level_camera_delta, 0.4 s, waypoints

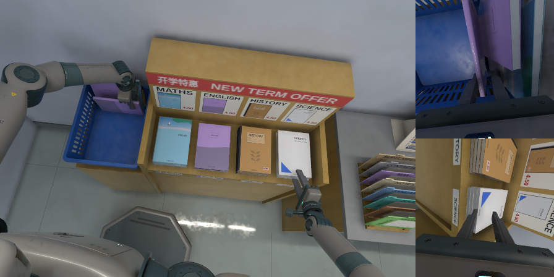R 474 1046 215, 7 61 79, 6 -79 60, 40. L -260 1129 576, 0 100 1, 9 -1 100, 33. Base. Camera 1248, 8 94 34, 100 -9 0

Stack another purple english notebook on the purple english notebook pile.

R415484487512499511500 L499500500500500500467 B500500500
